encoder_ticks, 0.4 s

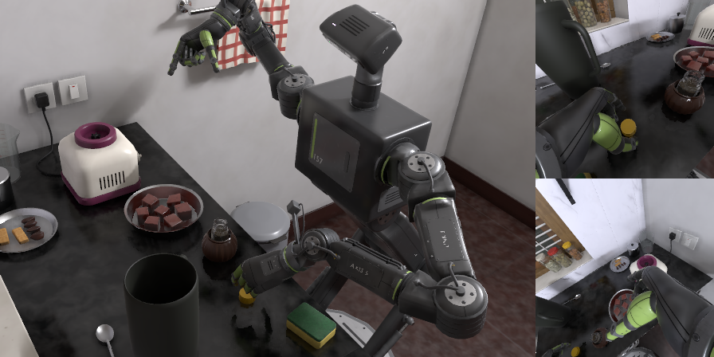R joints 76 107 -17 131 -69 86 -77, 294 -323 1249, 44 62 -65, 68 -70 -20, 72, tips 15 -12 123, 16 105 124, 6 44 75, -10 40 67, -21 39 60. L joints 72 59 -89 135 45 -49 83, 373 74 912, -11 -45 -88, -97 25 0, 38, tips 15 -10 124, 15 -83 126, 6 -44 74, -10 -40 66, -21 -39 60. Torso joints 400. Camera 943 839 1870, -50 -64 -58, -81 58 6
2912,3261,1859,3539,1266,3023,1177,72,15,-12,123,16,105,124,6,44,75,-10,40,67,-21,39,60,2869,2719,1031,3586,2554,1491,2996,38,15,-10,124,15,-83,126,6,-44,74,-10,-40,66,-21,-39,60,400

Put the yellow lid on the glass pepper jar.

2911,3261,1860,3539,1266,3023,1177,72,15,-12,123,16,106,124,6,43,75,-10,40,67,-21,39,60,2869,2749,1022,3583,2573,1513,2950,38,15,-10,124,15,-83,126,6,-43,74,-10,-40,66,-21,-40,60,400
